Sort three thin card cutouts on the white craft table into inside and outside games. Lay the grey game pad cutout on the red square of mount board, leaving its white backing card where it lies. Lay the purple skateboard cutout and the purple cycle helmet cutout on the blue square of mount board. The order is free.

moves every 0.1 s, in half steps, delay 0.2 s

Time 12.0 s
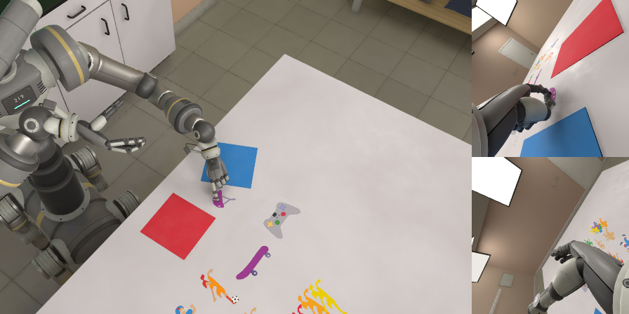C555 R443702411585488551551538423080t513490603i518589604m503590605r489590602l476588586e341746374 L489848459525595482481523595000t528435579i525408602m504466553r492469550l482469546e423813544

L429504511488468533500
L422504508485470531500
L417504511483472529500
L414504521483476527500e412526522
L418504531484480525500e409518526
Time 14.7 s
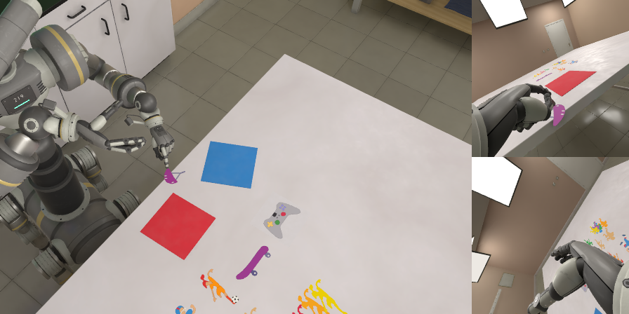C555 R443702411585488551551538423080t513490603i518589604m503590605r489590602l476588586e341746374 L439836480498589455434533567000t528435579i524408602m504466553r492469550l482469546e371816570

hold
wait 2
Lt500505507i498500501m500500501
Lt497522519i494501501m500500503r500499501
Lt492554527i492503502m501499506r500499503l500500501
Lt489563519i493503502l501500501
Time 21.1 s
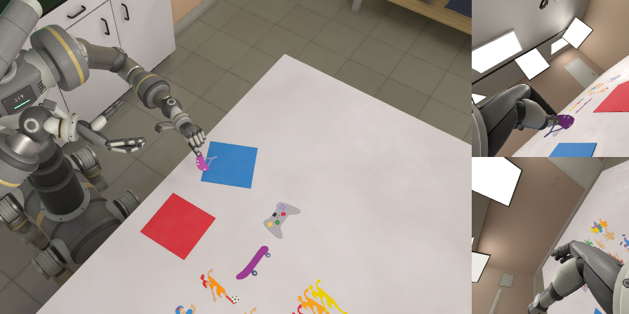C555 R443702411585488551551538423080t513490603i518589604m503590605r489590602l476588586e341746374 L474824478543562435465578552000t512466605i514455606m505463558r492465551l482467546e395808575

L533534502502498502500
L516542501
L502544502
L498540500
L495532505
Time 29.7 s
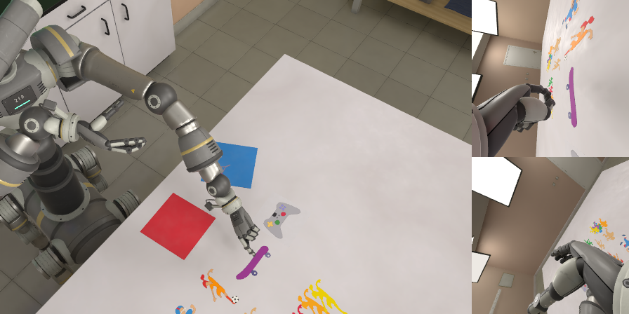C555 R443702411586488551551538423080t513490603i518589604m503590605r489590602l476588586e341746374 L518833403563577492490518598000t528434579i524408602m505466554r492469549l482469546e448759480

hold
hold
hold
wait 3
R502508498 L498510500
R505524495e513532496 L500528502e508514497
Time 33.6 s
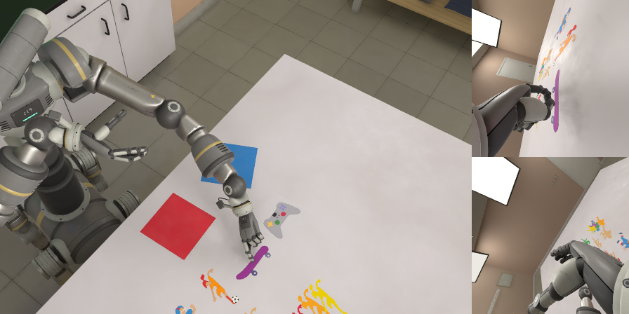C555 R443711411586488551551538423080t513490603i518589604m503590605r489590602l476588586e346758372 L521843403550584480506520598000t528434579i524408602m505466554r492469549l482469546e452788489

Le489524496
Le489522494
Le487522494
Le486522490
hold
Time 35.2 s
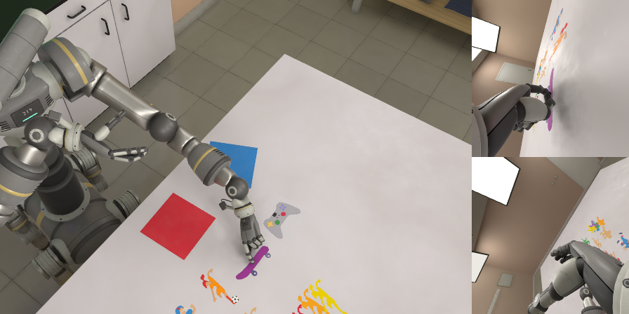C555 R443711411586488550551538423080t513490603i518589604m503590605r489590602l476588586e346758372 L522847403551583477512520597000t528434579i524407602m505466554r492469549l482469546e446796483

R502500500 L473502521502498500500i501502501
L455504530500494502500e505544595
L439504535500488502500e497544598
L432506539501480504500i502503501e483550590
L430504541501472504500e469556575
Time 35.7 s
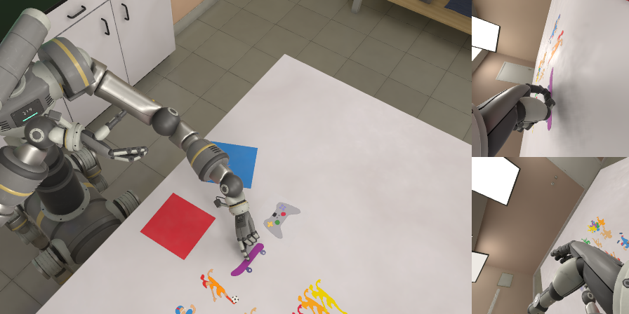C555 R443711411586488551551538423080t513490603i518589604m503590605r489590602l476588586e346758372 L516847407551583478510520598000t528434579i523406602m505466554r492469549l482469546e447802495

L437504546501464504500i503504501e460560560
L446504552501458506500i503505501e455556546
L457504556499454506500
L465504557499454504500i502506502
L474504557499454504500
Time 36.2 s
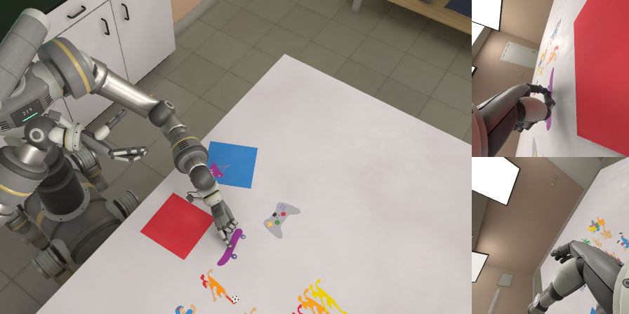C555 R443711411586489551551538423080t513490603i518589604m503590605r489590602l476588586e346758372 L500847418552585492483520596000t528434579i524406601m505466554r492469549l482469546e439816514

L480504556499454506500
L483504554499452506500
L482504550499452506500i500505502
L483506544499454504500
L482506536499454504500
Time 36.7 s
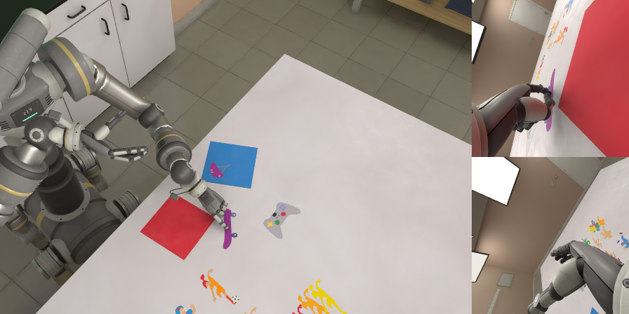C555 R443711411586488551551538423080t513490603i518589604m503590605r489590602l476588586e346758372 L492847433548587510445521581000t528434579i525407601m505466554r492469549l482469546e428826519

L481506528497454505500i499505502
L477506520497454505500
L474504513497454505500
L471504507497452505500
L465506500496452503500
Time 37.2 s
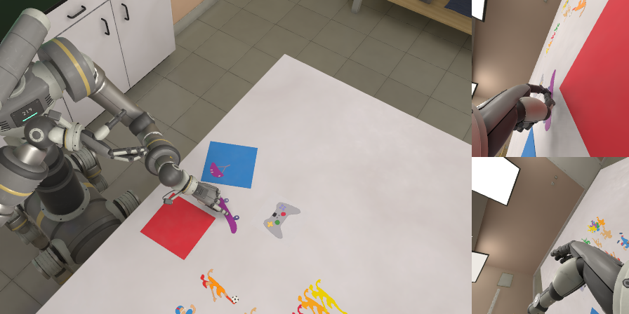C555 R443711411586488551551538423080t513490603i518589604m503590605r489590602l476588586e346758372 L487847442538590523417522551000t528434579i525407602m505466554r492469549l482469546e419833514

L460506495496454503500e474506448
L451506499494456503500e478504457
L442504504494456503500e476506470
L432504520494466503500i500506502e468514491
L429504535494476501500e460520517
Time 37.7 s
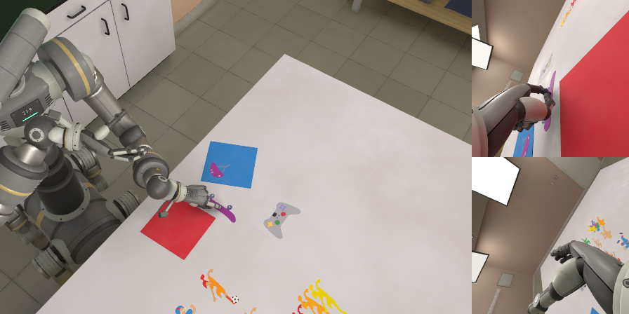C555 R443710411586488551551538423080t513490603i518589604m503590605r489590602l476588586e346758372 L477848443525592532403522512000t528434579i524407602m505466554r492469549l482469546e412835502

L429506547494486501500
L428506551496492503500e446524540
L428506549498494502500e442520539
L429504545
L434504538
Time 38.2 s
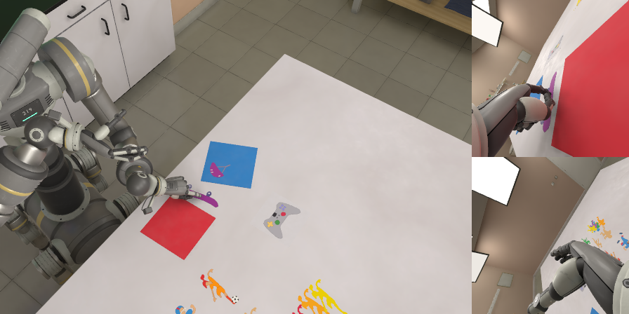C555 R443711411586488551551538423080t513490603i518589604m503590605r489590602l476588586e346758372 L459848452519593530403523491000t528434579i524408602m505466554r492469549l482469546e401840506

L440504531501498504500i500505501
L453506521
L464506513
L479504508
L491504504
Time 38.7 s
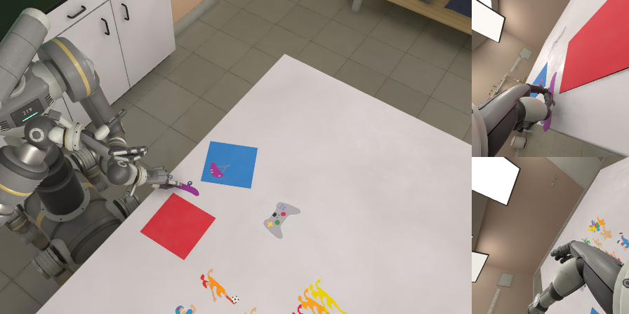C555 R443711411585488551551538423080t513490603i518589604m503590605r489590602l476588586e346758372 L443848461518594530403522489000t528434579i524408602m505466554r492469549l482469546e390843515

hold
hold
L500500500
L500494500
L498480500500500500500
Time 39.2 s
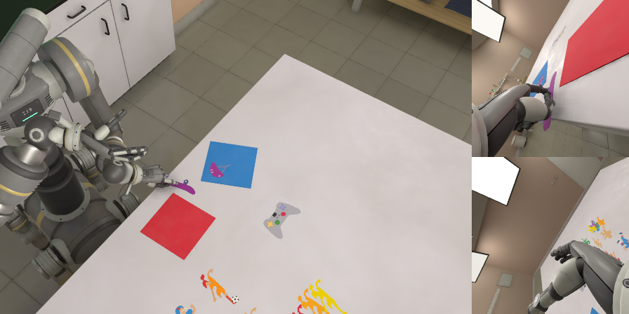C555 R443711411586488551551538423080t513490603i518589604m503590605r489590602l476588586e346758372 L440848462518594530403522489000t528434579i524408602m505466554r492469549l482469546e389843516

L496468503499502496500i501501501
L491460506498504488500i500497499
L490456510496506478500i500496499e497500517
L490462510497506480500e491502516
L491474508500504490500e487502506
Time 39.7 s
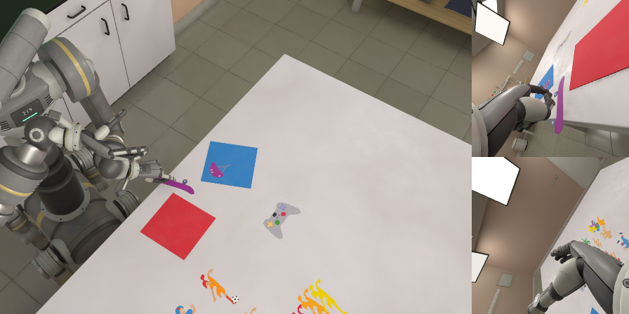C555 R443711411586488551551538423080t513490603i518589604m503590605r489590602l476588586e346758372 L439840463524593529404528491000t528434579i524411603m505466554r492469549l482469546e390843516

L497486505501502496500i500499500e490500500
Le496500501
hold
hold
hold
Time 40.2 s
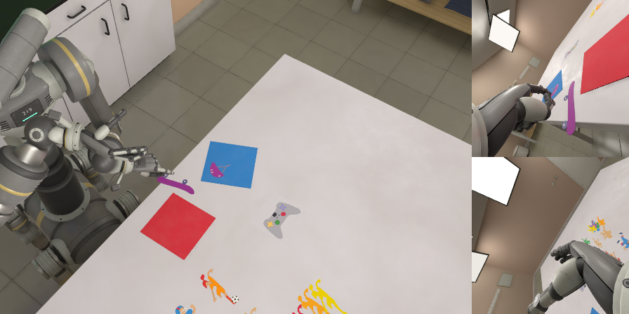C555 R443711411586488551551538423080t513490603i518589604m503590605r489590602l476588586e346758372 L438835464532591527407535493000t528434579i524408602m505466554r492469549l482469546e387843518

hold
hold
L500498498
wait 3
Lt499502502i499500500
Lt499514514i497501501m500500502r500499501
Lt495537525i493502501m500499504r500499502l500500501
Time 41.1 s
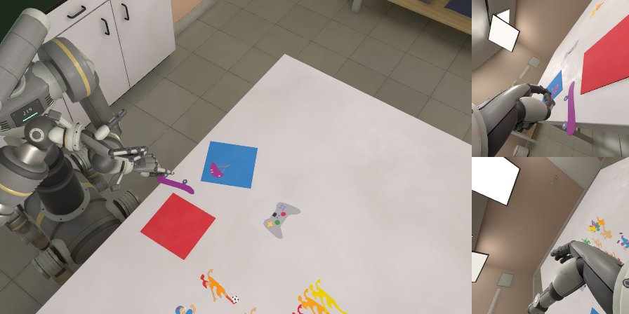C555 R443711411586488551551538423080t513490603i518589604m503590605r489590602l476588586e346758372 L438835464532591527407535493000t528434579i524408602m505466554r492469549l482469546e388843518

Lt490564523i492503502m500499506
Lt488559512i493503501m501499505r500499504l500499503
Lt489544500i495502501m501499504
Li497501500m500498503
Lr500499502l501499502
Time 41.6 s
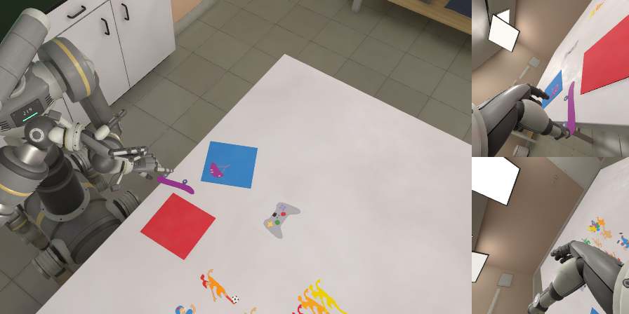C555 R443711411586488551551538423080t513490603i518589604m503590605r489590602l476588586e346758372 L438835464532591527407535493046t517496607i515411604m505465560r492468552l482468548e388843518

hold
hold
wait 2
L483498507498504486500t500493501i500509501
L464498516495508470500t500489501i500512501e461498556
L449504521494512454500t500487501i500514501e437494582
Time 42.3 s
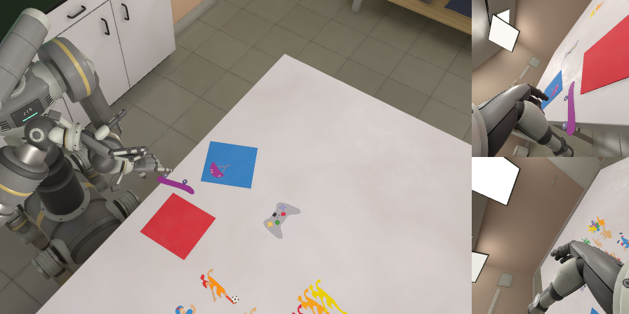C555 R443711411586488551551538423080t513490603i518589604m503590605r489590602l476588586e346758372 L438835464532591527407535493060t513510603i513411604m505463562r492466555l482467550e388843518

L440514517492514443500t500488500i500511500e428484596
L443528510492518434500t500489500i500511500e456476595
L454538506492520432500t500488500i500511500e496476578
L472544503490520433500t500488500i500511500e527482552
L490544500490520433500t500490500i500511500e541490525
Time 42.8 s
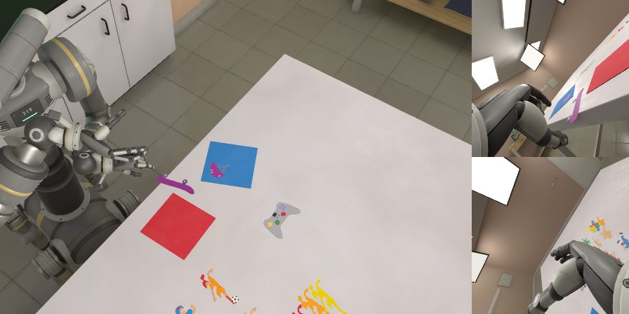C555 R443710411585488551551538423080t513490603i518589604m503590605r489590602l476588586e346758372 L427837468569570517429571499034t513494605i513430605m505463562r492466555l482467550e375840538

L504538499491518437500t500492500i500507500e546496506
L518530499493514446500e546498494
L534518498494508468500t500497500i500503500
L544510498i500501500
L540504499t500489497i501510497m500500499l500500499
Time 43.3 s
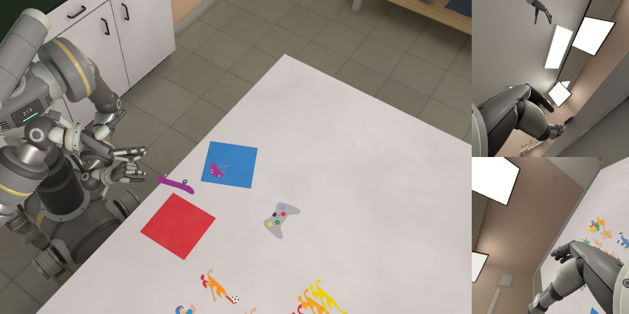C555 R443711411586488551551538423080t513490603i518589604m503590605r489590602l476588586e346758372 L425846467598520499480598501014t513480605i513443605m505463562r492466555l482467550e384838545

L535500500t499499500i499500500m500500501l500501500
L528500499t500495499i500504499m500500501
L522500500t501486495i502513495m500500498r500499498l500500498
L512500500t500501500i500499500m501500500r500500501l500499500
Lt501493498i501506499m500500499r500500499l500499499
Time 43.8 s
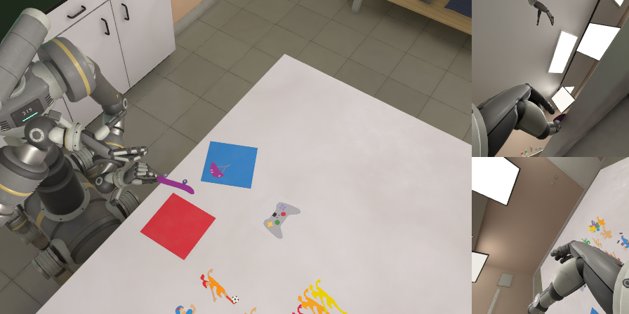C555 R443711411586488551551538423080t513490603i518589604m503590605r489590602l476588586e346758372 L435847467599516498484599500007t513474604i513447604m505463562r492466555l482468550e390837544

L500500500t499510503i498490504m500500501r500500501l500500501
Lt500507502r500500501
Li499493502m500500501
Lt500499501i500502500
Lt500494500i501507500
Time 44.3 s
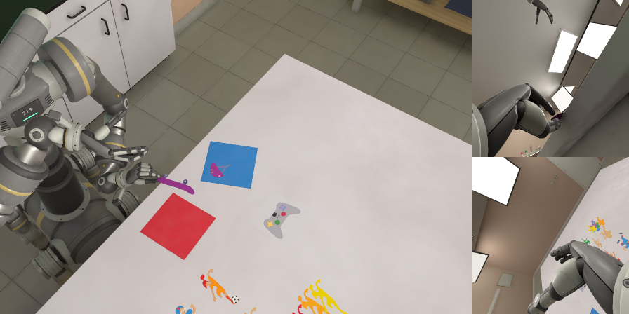C555 R443711411586488551551538423080t513490603i518589604m503590605r489590602l476588586e346758372 L437847467599516498484599500005t513473604i513447605m505463562r492466555l482467550e391837543

hold
Lt500494500i501506500
Lt500495500i501507499
Lt500496500
Lt499495500i500505499
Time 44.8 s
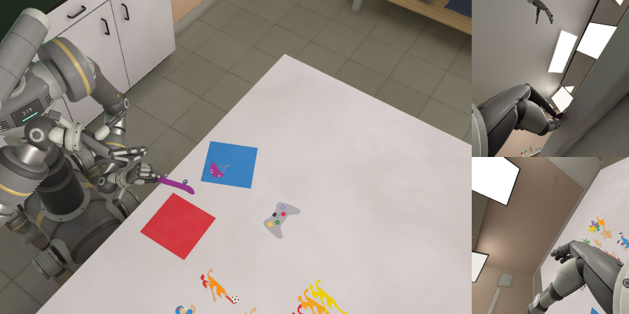C555 R443711411586488551551538423080t513490603i518589604m503590605r489590602l476588586e346758372 L437847467599516498484599500000t513470605i514452606m505463562r492466556l482467550e391837544

Lt500494500i501505499
Lt500493499i501506498
Lt500493499i501505499
Lt500492497i501509497m500500498r500500498l501500499
L500496500i501509497m500500497l501500498
